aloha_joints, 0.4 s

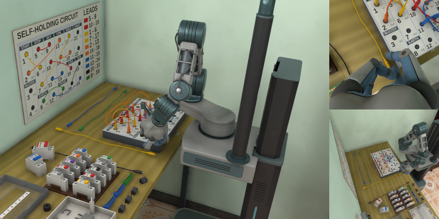R joints 27 -123 21 133 31 45 -121, 322 125 36, 41 -32 -85, -88 -37 -29, 0, tips 0 28 121, 20 0 157, 0 45 157, -20 0 158. Torso joints 587. Base. Camera -162 1314 870, 29 -83 -47, -93 -36 6
[0.465, -2.152, 0.361, 2.327, 0.548, 0.777, -2.108, 0.00, 0.000, 0.028, 0.121, 0.020, 0.000, 0.157, 0.000, 0.045, 0.157, -0.020, 0.000, 0.158, 0.587, 0.000, 0.000, 0.000]

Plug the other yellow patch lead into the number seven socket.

[0.403, -2.202, 0.506, 2.355, 0.617, 0.665, -2.041, 0.00, 0.000, 0.028, 0.121, 0.021, 0.000, 0.157, 0.000, 0.045, 0.157, -0.020, 0.000, 0.158, 0.587, 0.000, 0.000, 0.000]
